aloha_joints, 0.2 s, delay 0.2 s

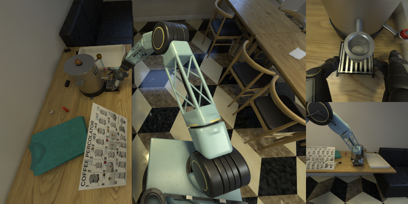R joints -21 67 21 78 32 28 -10, 685 596 40, -9 58 -81, 99 17 1, 93, tips 0 -61 176, 30 102 174, 0 55 178, -30 95 176. Torso joints 571. Base. Camera 7 209 926, 50 4 -86, 8 -100 0
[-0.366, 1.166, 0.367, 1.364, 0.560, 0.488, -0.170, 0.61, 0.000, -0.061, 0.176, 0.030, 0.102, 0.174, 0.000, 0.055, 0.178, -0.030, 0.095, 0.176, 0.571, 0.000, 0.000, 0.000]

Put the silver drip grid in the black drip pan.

[-0.365, 1.168, 0.368, 1.363, 0.561, 0.487, -0.172, 0.64, 0.000, -0.064, 0.176, 0.030, 0.105, 0.173, 0.000, 0.058, 0.178, -0.030, 0.095, 0.176, 0.571, 0.000, 0.000, 0.000]
